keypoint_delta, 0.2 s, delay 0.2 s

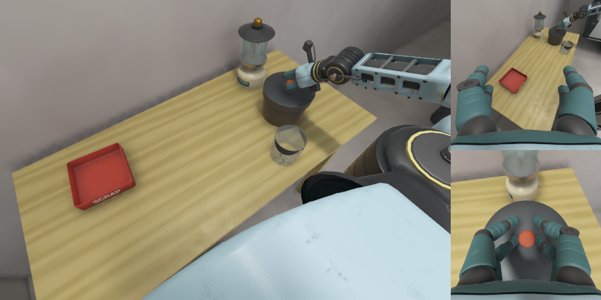R 223 476 589, -32 70 64, 89 -1 45, 19, tips 19 -18 131, 19 17 131, -19 21 132, -19 -18 131. L -400 185 16, 36 47 81, 90 5 -43, 112, tips 19 66 131, 19 -66 131, -19 -66 131, -19 66 131. Base. Head -35 58. Camera 634, 0 85 53, 100 0 0

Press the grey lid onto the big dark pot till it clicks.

R501498502477501487525502511t500483500i500517500m500492496r500498498 L501500504500499499500500499 B500500500
